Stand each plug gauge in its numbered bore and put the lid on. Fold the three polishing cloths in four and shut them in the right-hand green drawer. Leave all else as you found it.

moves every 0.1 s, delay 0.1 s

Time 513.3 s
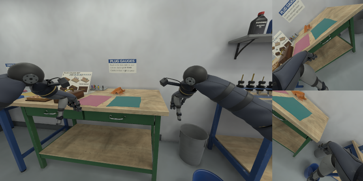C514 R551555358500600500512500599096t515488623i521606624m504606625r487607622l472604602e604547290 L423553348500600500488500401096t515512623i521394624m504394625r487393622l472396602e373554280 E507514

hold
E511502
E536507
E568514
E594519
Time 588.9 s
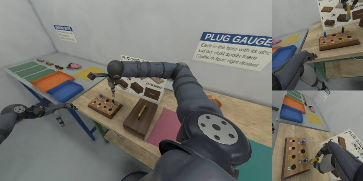C541 R461595358495600498460500592003t515533624i516558625m507545563r490543556l478542551e554558351 L394626332533594497482503402096t515512623i521394624m504394625r487393622l472396602e384581232 E459541

R467510489501492500500
R476513492500495501500
R484516495
R491519497500499500500
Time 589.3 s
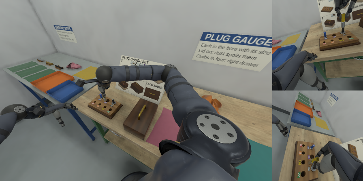C541 R448600354496600498451500587003t515533624i516558625m507545563r490543556l478542551e542561353 L394626332533594497482503402096t515512623i521394624m504394625r487393622l472396602e385581232 E459541

R494521499e494507499
R495522500e496506499
R496520500500500501500
R498516500
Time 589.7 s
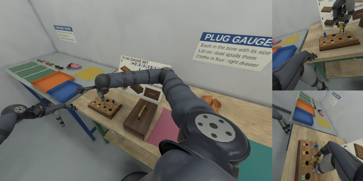C541 R445610354496600498450500587003t515533624i516558625m507545563r490543556l478542551e538565352 L394627332533594497482503402096t515512623i521394624m504394625r487393622l472396602e385581232 E459541

R499510499
R499504500
hold
hold
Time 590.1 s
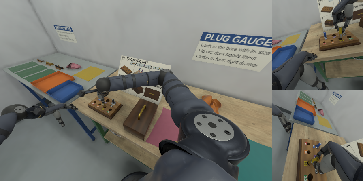C541 R444614354495600498450500587003t515533624i516558625m507545563r490543556l478542551e538567352 L394627332533594497482503402096t515512623i521394624m504394625r487393622l472396602e384581232 E459541

R500500499
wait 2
R501500500501500500500
R501502499
R501503499502500500500
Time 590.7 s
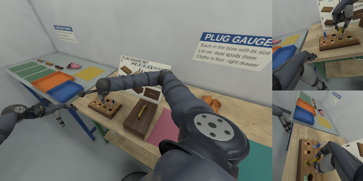C541 R444614354495600498450499587003t515533624i516558625m507545563r490543556l478542551e538567352 L394627332533594497482503402096t515512623i521394624m504394625r487393622l472396602e385581232 E459541

R500504499
R500504500
R500504500501500500500
R500503500
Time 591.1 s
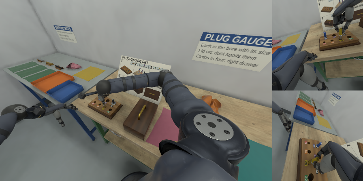C541 R444616353495600500450498587003t515533624i516558625m507545563r490543556l478542551e538568352 L394627332533594497482503402096t515512623i521394624m504394625r487393622l472396602e385581232 E459541

R500503500
R500503500
R500504500
R500504499
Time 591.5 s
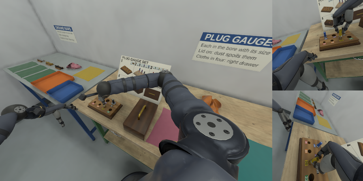C541 R444617354495600501450497587003t515533624i516558625m507545563r490543556l478542551e538569352 L394627332533594497482503402096t515512623i521394624m504394625r487393622l472396602e384581232 E459541

R500503499
hold
R500500500
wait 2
R501501500
R501503500
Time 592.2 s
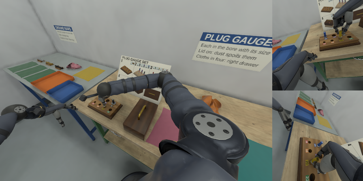C541 R444618353495600501450497587003t515533624i516558625m507545563r490543556l478542551e538570352 L394627332533594497482503402096t515512623i521394624m504394625r487393622l472396602e384581232 E459541

R500504500
R500503500
R500503500
R500504500
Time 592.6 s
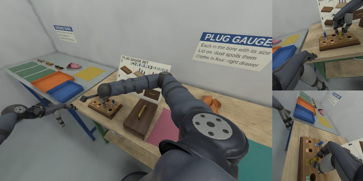C541 R444620354495600501450497587003t515533624i516558625m507545563r490543556l478542551e538571351 L394627332533594497482503402096t515512623i521394624m504394625r487393622l472396602e384581232 E459541

R500504500
R500503500
hold
hold
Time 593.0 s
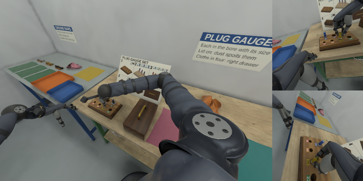C541 R444621354495600501450497587003t515533624i516558625m507545563r490543556l478542551e538571351 L394627332533594497482503402096t515512623i521394624m504394625r487393622l472396602e384581233 E459541

Rt501510497i502488496
Rt501508498i502490497
Rt500504499i501495499
R501501499t500501500i499500500
Rt500499500i499501500
Rt500497500i499502500
Rt500497500i500503500
hold
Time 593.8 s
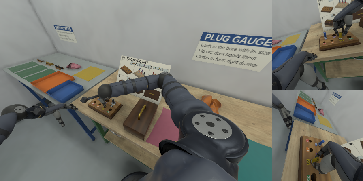C541 R445621354495600501450497587007t515531624i515560626m507545563r490543556l478542551e538571351 L394627332533594497482503402096t515512623i521394624m504394625r487393622l472396602e385581232 E459541

R500500500t501500500
Rt500501500i499502500m500500502r500498502l500499501
Rm500499507r500498506l501498505
Ri500501499m500499505r500500505l500498503
Rt500496500i500505499m500497505r500500503l501498505
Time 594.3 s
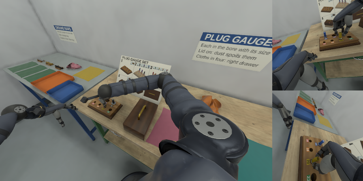C541 R444622354495600501450497587009t515530624i515563626m507544565r490541558l478541553e538571351 L394627332533594497482503402096t515512623i521394624m504394625r487393622l472396602e384581232 E459541

R500499500m500500505r500500502l500499504
Rt500496500m500500505r500500502
Ri500501500r500500502
Rr500500502l501500501
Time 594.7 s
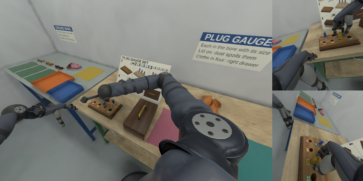C541 R444621354495600501450497587014t515527624i515568625m507543572r490541563l478539558e538571351 L394627332533594497482503402096t515512623i521394624m504394625r487393622l472396602e384581232 E459541

Rm500500501r500500502
Rr500500502
Rl500500501
Rr500499501
R500498500
R500494500
R500488500
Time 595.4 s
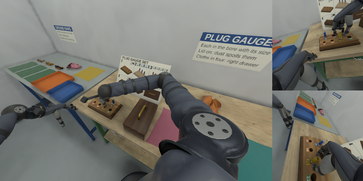C541 R444621354495600501450497587014t515526624i515568625m507543574r490540566l479539560e538571351 L394627332533594497482503402096t515512623i521394624m504394625r487393622l472396602e384581232 E459541

R500481500
R504476501500501500500e501487502
R510476503500502499500e505485502
R519478506500504497500e512486502
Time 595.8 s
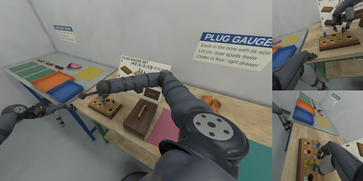C541 R445614354495600501451497587014t515526624i515568625m507543574r490540566l479539560e539568352 L394627332533594497482503402096t515512623i521394624m504394625r487393622l472396602e385581232 E459541

R530481509501506496500e519487501
R538484511501508495500
R541485512501509494500
R542485512501509494500
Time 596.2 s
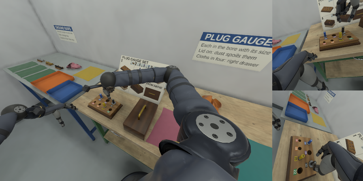C541 R457605357500600502458498591014t515526624i515568625m507543574r490540566l479539560e546562352 L394627332533594497482503402096t515512623i521394624m504394625r487393622l472396602e385581232 E459541

R542485513501509494500
R542485513501509494500
R542485513501509493500
R542486512501509493500
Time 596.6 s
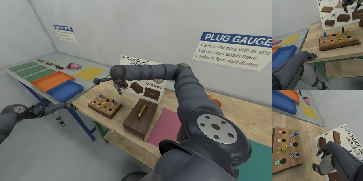C541 R475599363509600503471500596014t515526624i515568625m507543574r490540566l479539560e558559351 L394626332533594497482503402096t515512623i521394624m504394625r487393622l472396602e384581232 E459541

R542486512501509494500e526490492
R542486512501509494500e526489492
R543486510501509494500
R544488506501508494500
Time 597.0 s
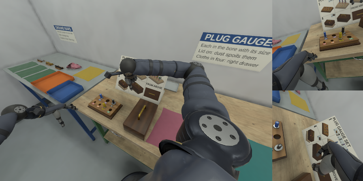C541 R494593368518598503484500599014t515526624i515568625m507543574r490540566l479539560e569555347 L394627332533594497482503402096t515512623i521394624m504394625r487393622l472396602e384581232 E459541

R545490503501506496500
R546493498501503497500
R547495493500500499500
R546497490
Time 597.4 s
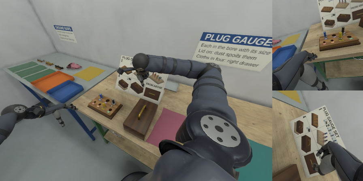C542 R513589369524597502492499600014t515526624i515568625m507543574r490540566l479539560e584554340 L394627332533594497482503402096t515512623i521394624m504394625r487393622l472396602e385581232 E459541

R546498488500498499500
R545499488
R545500488500499500500
R546502491499498500500
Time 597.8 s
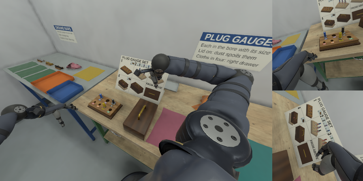C541 R533588365525597503490499600014t515526624i515568625m507543574r490540566l479539560e602553323 L394627332533594497482503402096t515512623i521394624m504394625r487393622l472396602e384581232 E459541

R547503496500497500500e532503445
R546506502500495500500e527506446
R544509509500493500500e520504450
R543512515500491500500e514502456
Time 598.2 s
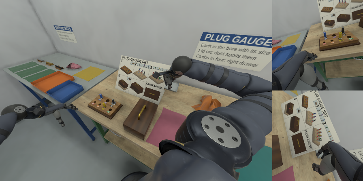C541 R552589363524597504485500599014t515526624i515568625m507543574r490540566l479539560e616554300 L394627332533594497482503402096t515512623i521394624m504394625r487393622l472396602e384581233 E459541

R541514519500490500500e509502465
R540514521500490500500e504504475
R539514522500491500500e504504481
R535514525501490500500e501503492
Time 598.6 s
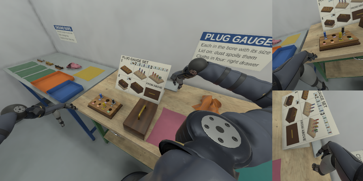C541 R570595370524597506472501596014t515526624i515568625m507543574r490540566l479539560e620555285 L394626332533594497482503402096t515512623i521394624m504394625r487393622l472396602e384581232 E459541

R529515528501489500500e500501501
R520513528500487500500e499502508
R512510523500485500500
R506508520501483500500
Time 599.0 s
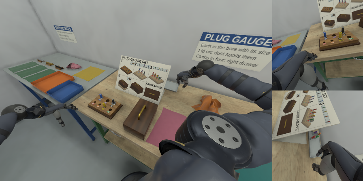C541 R583602382522597510457500590014t515526624i515568625m507543574r490540566l479539560e620557285 L394627332533594497482503402096t515512623i521394624m504394625r487393622l472396602e384581232 E459541

R502507519501483500500
R500506520501483500500
R498507521500483499500
R497508522500483499500
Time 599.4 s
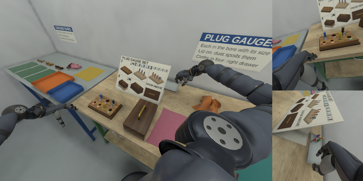C541 R584605391518597516436500577014t515526624i515568625m507543574r490540566l479539560e619558292 L394627332533594497482503402096t515512623i521394624m504394625r487393622l472396602e384581233 E459541

R496508522500483500500
R496507522500483500500
R496506523501483500500
R496507523501483500500
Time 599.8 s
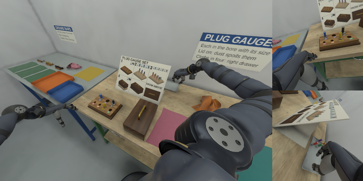C541 R583608400514597520419500558014t515526624i515568625m507543574r490540566l479539560e615559302 L394627332533594497482503402096t515512623i521394624m504394625r487393622l472396602e384581232 E459541

R496507523500483500500
R495507522500483500500
R494506521500483500500
R493506520501484499500
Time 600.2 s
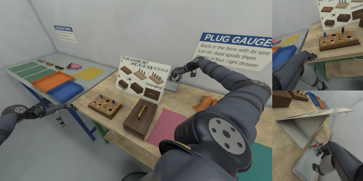C541 R581611410508597523407500536014t515526624i515568625m507543574r490540566l479539560e607559316 L394627332533594497482503402096t515512623i521394624m504394625r487393622l472396602e384581232 E459541

R492505518501486499500
R490504517500490500500
R486504519500495500500
R481504520
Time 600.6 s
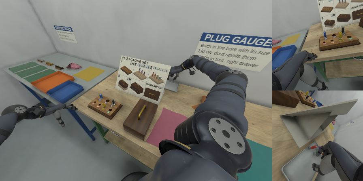C541 R577614419504597524401500516014t515526624i515568625m507543574r490540566l479539560e597555329 L394627332533594497482503402096t515512623i521394624m504394625r487393622l472396602e384581232 E459541

R478504519
R478503517
R478502516
R482502513
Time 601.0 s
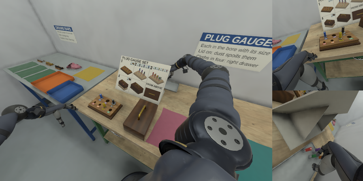C541 R568615427504597524401500515014t515526624i515568625m507543574r490540566l479539560e586555338 L394627332533594497482503402096t515512623i521394624m504394625r487393622l472396602e385581232 E459541

R488502508
R494501504
hold
hold
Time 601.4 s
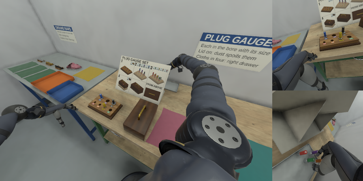C542 R563616431504597524401500515014t515526624i515568625m507543574r490540566l479539560e580556342 L394627332533594497482503402096t515512623i521394624m504394625r487393622l472396602e385581232 E459541

hold
hold
R499502500
R499505501t500501500i500501500e498507501 Le499500500
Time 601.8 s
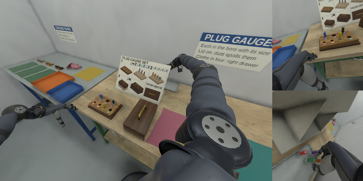C541 R563616431504597525401500515014t515526624i515568625m507543574r490540566l479539560e580556342 L394627332533594497482503402096t515512623i521394624m504394625r487393622l472396602e385581232 E459541

R499508501t500500501i500499500
R500510501t500499500
R499510502t500499500i500499500
R499511501t500500499
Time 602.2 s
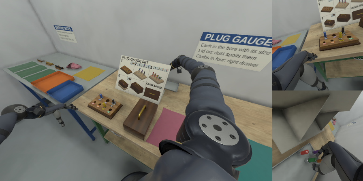C541 R562619431504597524401500515014t515526625i515567625m507543574r490540566l479539560e578558343 L394627332533594497482503402096t515512623i521394624m504394625r487393622l472396602e384580232 E459541

R499509501t500501500
R499507501
hold
hold
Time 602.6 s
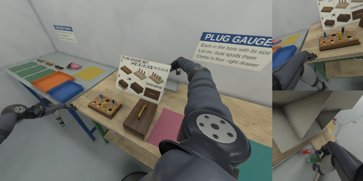C541 R562623432504597524401500515014t515526625i515567625m507543574r490540566l479539560e576560344 L394627332533594497482503402096t515512623i521394624m504394625r487393622l472396602e384580232 E459541

hold
R501500499t500503499i500499500
R501500498t500507498i500495499m500500499r500500499l500500498e505503497
Rt500502500i500499500m499500501r500500501l500500499
Rt500504499i500496499m500500499r500500499
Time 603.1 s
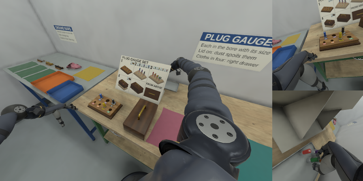C541 R562623432504597525401500515011t515529624i515566625m507543574r490540566l479539560e577561344 L394627332533594497482503402096t515512623i521394624m504394625r487393622l472396602e384580232 E459541

Rt501507498i501493498m500500497r500500497l501500498
Rt500497501i499501501m500501501r500501500l500500501
Rt500499501i500501501r500500501
Rm500500502
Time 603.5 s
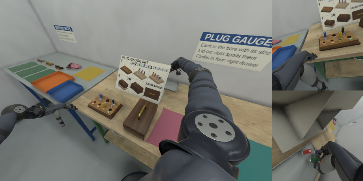C541 R562623432504597525401500515004t515533623i516562624m507543572r490540564l479539558e577561343 L394627332533594497482503402096t515512623i521394624m504394625r487393622l472396602e384580232 E459541

Rt501508498i501492498m500500498r500500499l501500499
Rt501514496i502487496m500500497r500500497l501500497
Rt500503501i500497501m500500501r500500501l501500500
Rt499500500i499500500m500500502r500500501l500500501
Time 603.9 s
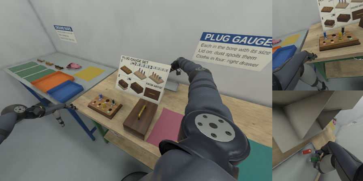C541 R562623432504597525401500515002t516534623i516560624m506543572r490540564l479539558e577561343 L394627332533594497482503402096t515512623i521394624m504394625r487393622l472396602e384580232 E459541

Rt500505498i500494498m500500499r500501500l500501500
Rt502512495i502489495m500500497r500500497l500500497
hold
Rt502512497i502490497m500500497r500500497l501500498
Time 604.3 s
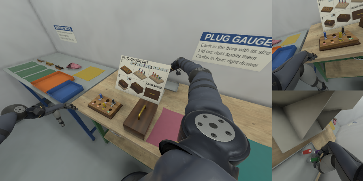C541 R562623432504597525401500515002t515534623i516560624m507544572r490541564l479540558e577561343 L394627332533594497482503402096t515512623i521394624m504394625r487393622l472396602e384580232 E459541

Rt501511497m500500497r500500497l501501498
Ri501489497m500500497l501501498
Rm500500497r500500497l500500498
Rt501512496m500500497l500500498
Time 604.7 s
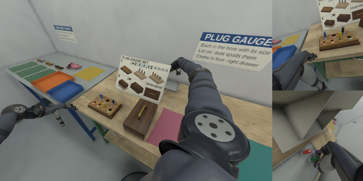C541 R562623432504597525401500515002t516535623i516560625m507544568r490540561l479540555e577561343 L394627332533594497482503402096t515512623i521394624m504394625r487393622l472396602e384580232 E459541

R500496500m500500497r500501497l500500498
R500492500
R501487499i502488496m500501498l500501498
R503484497m500501498r499501499
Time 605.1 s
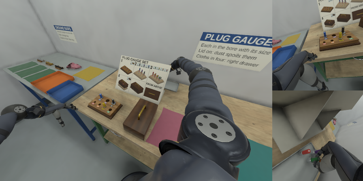C542 R562622432504597524401500515002t515535623i516560625m507544565r491541558l479540552e577560343 L394627332533594497482503402096t515512623i521394624m504394625r487393622l472396602e384580232 E459541

R509485492
R516489488
R523492484r500501499l500501500
R526494481
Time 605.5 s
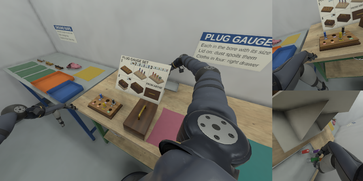C541 R566616429504597525401500515002t515535623i516560625m507545563r490542557l478541551e584557340 L394627332533594497482503402096t515512623i521394624m504394625r487393622l472396602e384580232 E459541

R526494478
R523493476500501500500
R517493478500505500500
R512493480500510500500
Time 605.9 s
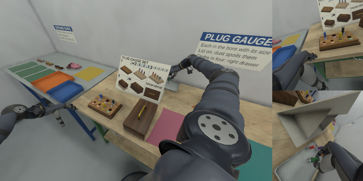C542 R576614420504597525401500516002t515535623i516560625m507545563r490542556l478542551e596556330 L394627332533594497482503402096t515512623i521394624m504394625r487393622l472396602e384580232 E459541

R508493480499514500500
R506493479499517501500
R505493477500517501500
R504492476500517500500
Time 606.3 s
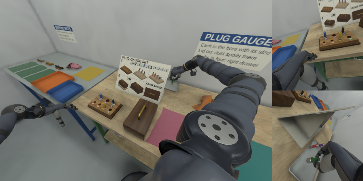C542 R581611411509597523406500535002t515535623i516560625m507545563r490542556l478542551e607554317 L394627332533594497482503402096t515512623i521394624m504394625r487393622l472396602e384580232 E459541

R504492476500517500500e518495467
R503492477500517500500
R503492477500517500500
R504492477500517500500
